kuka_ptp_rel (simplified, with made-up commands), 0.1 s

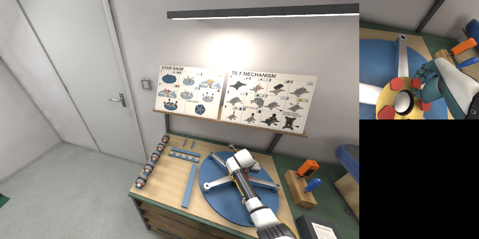R joints 11 26 78 -10 -80 77, 426 -516 111, 0 1 -100, 20 -98 -1, 19, tips 15 29 124, 24 64 125, 6 61 125, -10 41 64, -21 39 58. Torso joints 437. Base. Head -13 35. Camera 78 -25 817, 80 -18 -58, -22 -98 0

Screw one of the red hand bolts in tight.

PTP_REL {A1 2.38, A2 -1.31, A3 -2.72, A4 -2.16, A5 -3.18, A6 4.74}
GRIP(2.7)
SET_ring({ring_x 0.0, ring_y 0.0, ring_z -1.8})
SET_little({little_x -0.2, little_y 0.3, little_z -1.3})
